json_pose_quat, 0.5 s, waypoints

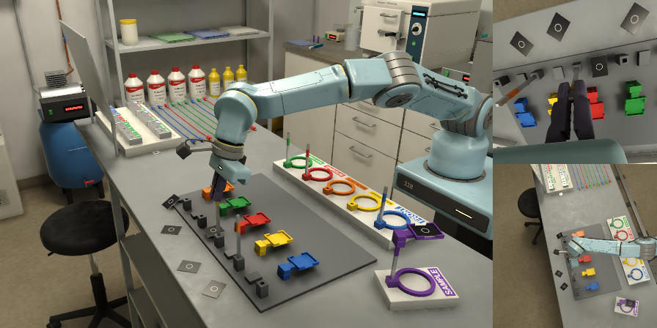R 796 -58 144, 31 0 -95, 1 -100 0, 5. Base. Camera 1141 680 612, -45 -78 -44, -87 50 -1
{"arm": {"position": [0.796, -0.058, 0.144], "rotation": [0.001, -0.987, -0.005, -0.158], "gripper": 0.005}, "base": [0.000, 0.000, 0.000]}

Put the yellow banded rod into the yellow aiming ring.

{"arm": {"position": [0.754, -0.050, 0.181], "rotation": [0.001, -0.987, -0.004, -0.158], "gripper": 0.000}}
